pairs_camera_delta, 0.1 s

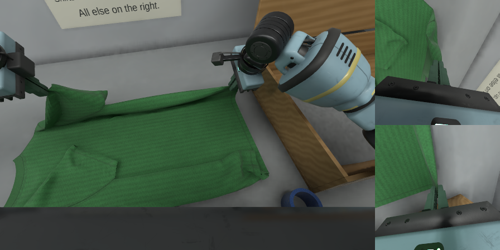R 144 -125 544, -8 22 97, -21 -96 20, 5. L -346 -82 406, -8 23 97, -21 -96 20, 2. Base. Head 0 57. Camera 472, 0 -54 -84

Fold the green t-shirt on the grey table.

R: position x=+1 y=+0 z=+0 grip=+2 | L: position x=+0 y=-2 z=+1 rotation rx=+0.1 ry=+0.0 rz=+0.0 grip=-2 | base forward=+0 left=+0 turn_left=+0.0
